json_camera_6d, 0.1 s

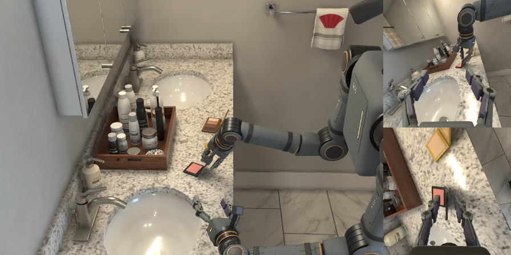R 64 122 1719, -29 50 81, 76 64 -12, 34. L 55 221 1423, -28 -56 78, 89 16 43, 84. Camera 1106, -4 -84 -55
{"right": {"position": [0.064, 0.122, 1.719], "rotation": [0.579, -0.583, 0.570, 0.761, 0.637, -0.122], "gripper": 0.034}, "left": {"position": [0.055, 0.221, 1.423], "rotation": [0.368, -0.815, -0.447, 0.888, 0.165, 0.430], "gripper": 0.084}}

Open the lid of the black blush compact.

{"right": {"position": [0.066, 0.120, 1.715], "rotation": [0.579, -0.583, 0.570, 0.761, 0.637, -0.121], "gripper": 0.034}, "left": {"position": [0.056, 0.221, 1.417], "rotation": [0.367, -0.816, -0.446, 0.887, 0.162, 0.433], "gripper": 0.084}}
